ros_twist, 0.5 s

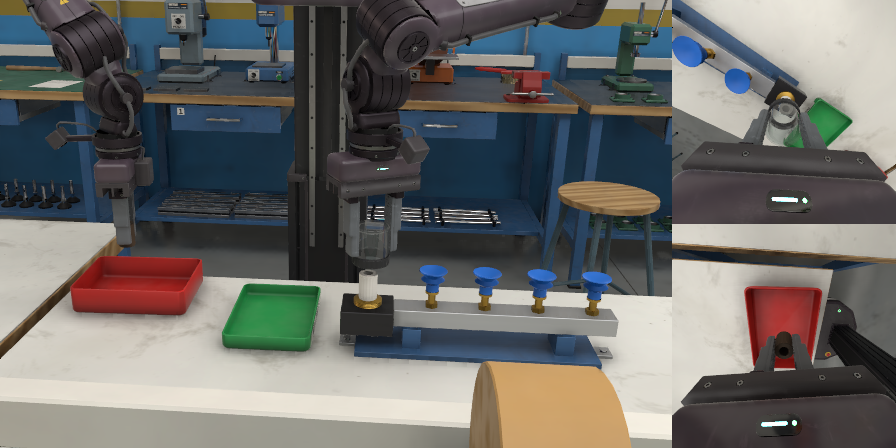R 322 -275 105, 0 0 -100, -99 -14 0, 23. L 438 97 146, 0 0 -100, 46 -89 0, 44. Base. Camera 1301 107 475, -94 -6 -33, -7 100 1

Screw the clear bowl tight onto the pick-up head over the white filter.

right_twist: {linear: {x: -0.001, y: 0.001, z: 0.000}, angular: {x: 0.00, y: 0.00, z: 0.00}}
right_gripper: {position: 0.013}
left_twist: {linear: {x: 0.002, y: -0.004, z: 0.000}, angular: {x: 0.00, y: 0.00, z: 0.00}}
left_gripper: {position: 0.034}
cmd_vel: {linear: {x: 0.000, y: 0.000}, angular: {z: 0.000}}
